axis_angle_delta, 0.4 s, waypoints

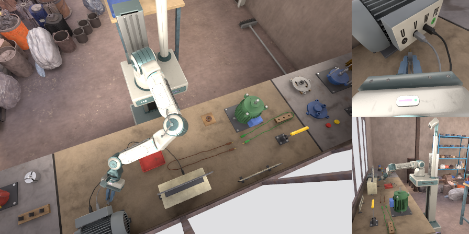R 606 -399 39, 63 -51 -58, -62 -79 1, 12. Base. Camera 689 -75 1044, -37 16 -92, 35 94 2

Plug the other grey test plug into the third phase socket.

position: -2.7 13.3 5.6; rotation: 0.07 0.10 0.99 6.4; gripper: 0.0
base: 0.0 0.0 0.0
